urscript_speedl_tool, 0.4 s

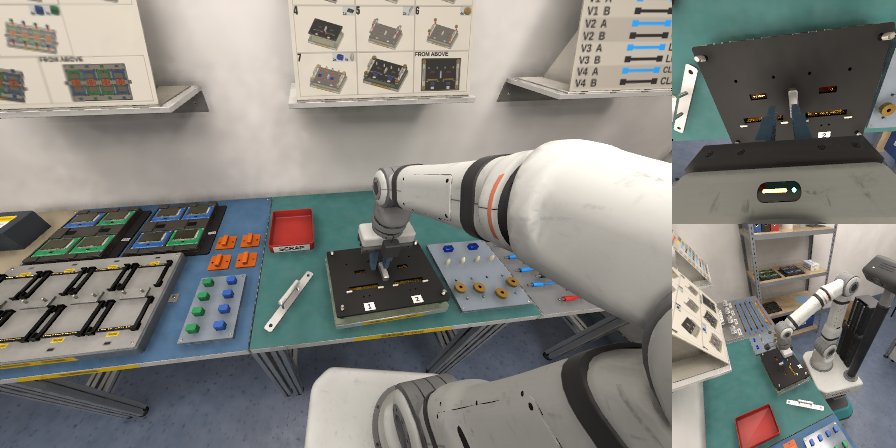R 106 445 335, 0 100 0, 99 0 14, 21. Base. Camera 549, 0 68 73, 100 0 0

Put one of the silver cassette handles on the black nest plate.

speedl(in_tool([-0.008, -0.203, 0.024, 0.01, -0.01, 0.61]), a=5)
rq_move(203)
set_base([0.000, 0.000, 0.000])
